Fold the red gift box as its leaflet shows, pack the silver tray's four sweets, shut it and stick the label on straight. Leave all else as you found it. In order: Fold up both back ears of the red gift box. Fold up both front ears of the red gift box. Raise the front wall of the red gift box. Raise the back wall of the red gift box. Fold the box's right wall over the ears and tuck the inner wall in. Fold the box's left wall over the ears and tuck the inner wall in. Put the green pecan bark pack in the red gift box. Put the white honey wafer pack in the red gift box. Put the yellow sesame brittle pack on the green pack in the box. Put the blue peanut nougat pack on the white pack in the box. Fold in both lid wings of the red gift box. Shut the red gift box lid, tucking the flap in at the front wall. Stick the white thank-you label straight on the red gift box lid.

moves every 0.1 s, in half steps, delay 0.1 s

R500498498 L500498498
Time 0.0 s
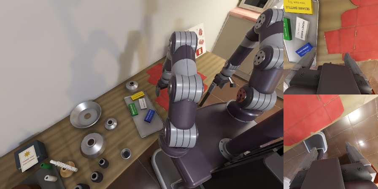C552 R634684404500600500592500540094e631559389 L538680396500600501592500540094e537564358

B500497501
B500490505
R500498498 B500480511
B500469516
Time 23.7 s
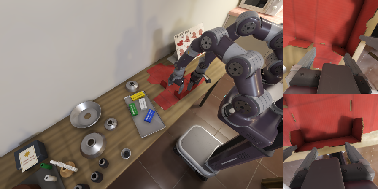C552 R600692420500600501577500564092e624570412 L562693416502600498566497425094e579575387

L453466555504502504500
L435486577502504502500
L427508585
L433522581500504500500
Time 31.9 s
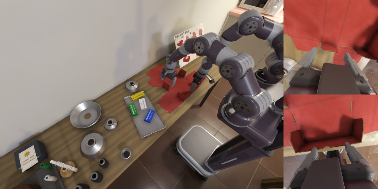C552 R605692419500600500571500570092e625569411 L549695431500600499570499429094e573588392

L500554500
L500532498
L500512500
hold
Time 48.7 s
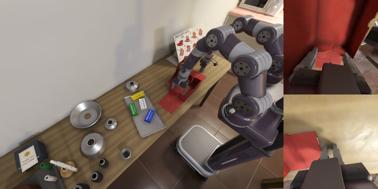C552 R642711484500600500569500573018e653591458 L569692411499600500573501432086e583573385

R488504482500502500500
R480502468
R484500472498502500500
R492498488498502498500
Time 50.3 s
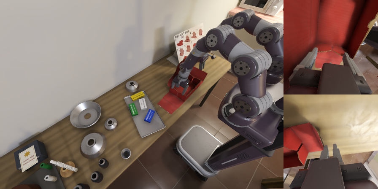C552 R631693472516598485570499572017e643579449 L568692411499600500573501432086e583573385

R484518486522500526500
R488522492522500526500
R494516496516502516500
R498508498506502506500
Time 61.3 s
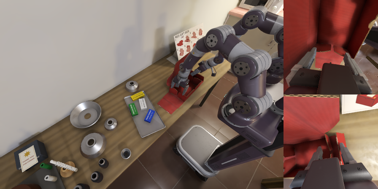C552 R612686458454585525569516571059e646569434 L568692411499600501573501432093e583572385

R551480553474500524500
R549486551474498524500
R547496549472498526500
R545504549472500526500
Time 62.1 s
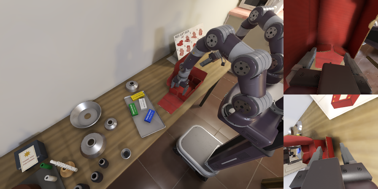C552 R632688478425566494553565555059e677584463 L568692411499600501573501432093e583572385

R510564508478500520500
R486562484486500514500
R464542464494502506500
R453520453498502502500
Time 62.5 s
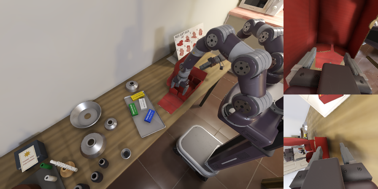C552 R631700477418556487545577546059e679601468 L568692412499600500573501432093e583572385

R451504451
R455502455
R461500461
R470500470
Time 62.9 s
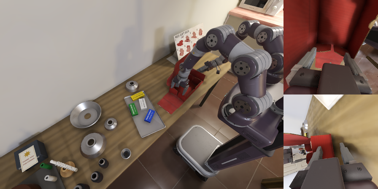C552 R622701468418556488545577546059e671601466 L568692411499600501573501432093e583572385

R480500480
hold
hold
hold
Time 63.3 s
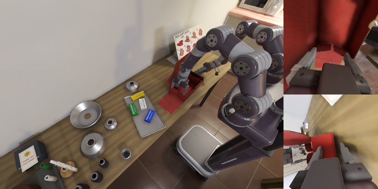C552 R620701465418556487545577546059e669601465 L568692411499600501573501432093e583572385

R490502490
R480504480500498500500
R478502478
R482500482
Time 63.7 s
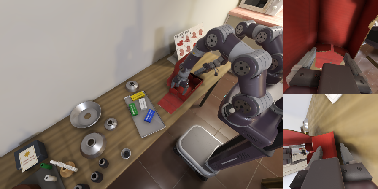C552 R617701463418555487544577546058e666601465 L568692411499600500573501432093e583572385

R488496488
R490492492
R490484494504500496500
R488478492508500492500
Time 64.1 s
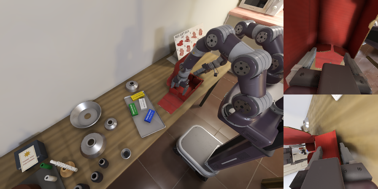C552 R615700461418556487545576547059e664599464 L568692411499600500573501432093e583572385

R484472488514500486500
R478472484520500482500
R476474480524500476500
R474478478526500474500
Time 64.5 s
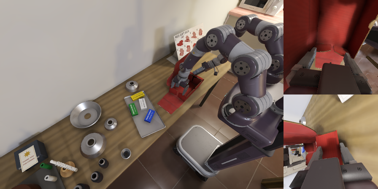C552 R612694458426567496554563556059e656587457 L568692411499600500573501432093e583572385

R474480476528498474500
R472484476530498472500
R474490476530500472500
R476494478528500472500
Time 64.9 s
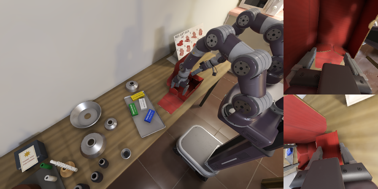C552 R608691454441580511564538567059e645576443 L568692411499600500573501432093e583572385

R480498480528500474500
R482502482528500474500
R486504486528500472500
R488508490526500474500
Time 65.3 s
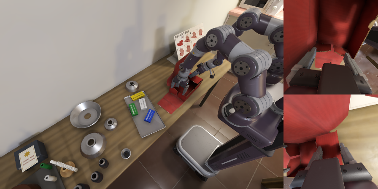C552 R605691451457586528569511571059e636573429 L568692411499600500573501432093e583572385

R492508494518500482500
hold
hold
hold
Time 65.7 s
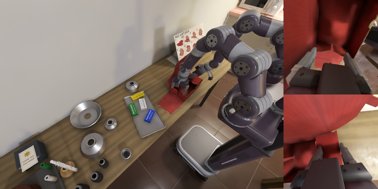C552 R604691450464586535570500572059e633573425 L568692411499600500573501432093e583572385

hold
R500506498500500498473 L500520496496502496497
hold
R502510498
R500512500
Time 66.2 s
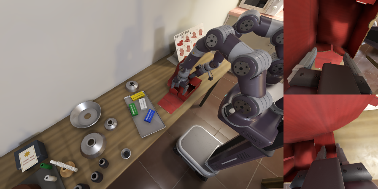C552 R604691450464586535570500572032e632573424 L568692411499600500573501431089e583572385

R500514500
R500516502
R506516508
R512516516
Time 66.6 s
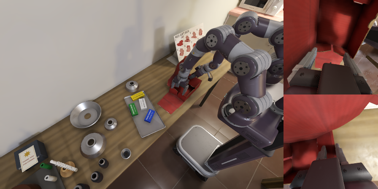C552 R605694450464586535570500572032e632576426 L568692411499600500573501431089e583572385

R512522514
R506530510
R502538504
R500540502
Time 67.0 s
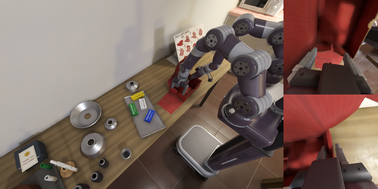C552 R606698452464586535569500572033e631581428 L568692411499600500573501431089e583572385

R502544502
R502546504
R504538506
hold
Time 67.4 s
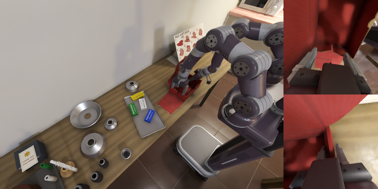C552 R605704451462586534569502572034e629586429 L568692411500600501572501431089e583573385

hold
hold
R506508506502502494466
R504498506
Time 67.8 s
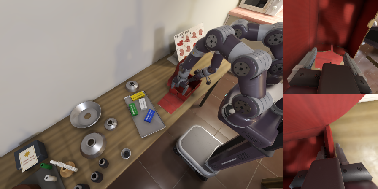C552 R605704451462586534569502572032e629586429 L568692411500600501572501431089e583573385

R506498506 L500520496496498496500
R504502506
R502512504
R502516504
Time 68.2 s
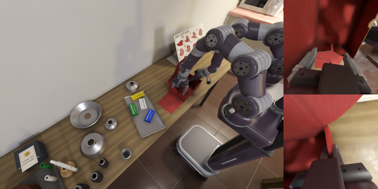C552 R606704451462586533570503572016e630585429 L568692411500600500573501431089e582573385

hold
R502518504
hold
hold
R502522506508502490506
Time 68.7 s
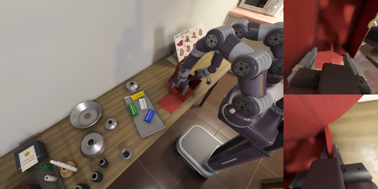C552 R606704451462586534570502572016e630585430 L568692411500600501573501431089e582573385

R504526506514502486500
R504532508516500484500
R506536508514500486506
R504536506510502488506
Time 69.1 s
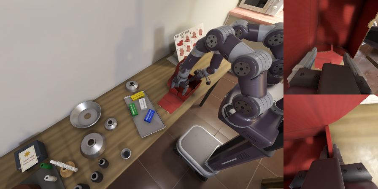C552 R606705452467586540569493572020e627587427 L568692411500600501573501431089e582573385

R504534506506502490506
R504530504
R504526504504500492506
hold
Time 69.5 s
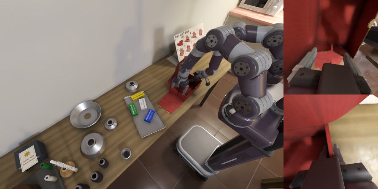C552 R607706452469586541569490572021e626588426 L568692411500600501573500431089e582573385

hold
R502510502496502500490
R502496502490502506500
R498494502490500508491
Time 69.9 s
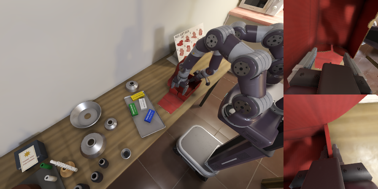C552 R607706452467587538570496571014e628587428 L568692411500600500573500431089e582572385

R498494502494500506493
R498496502498500504493
R498498502500500502494
R498498502500500502494
hold
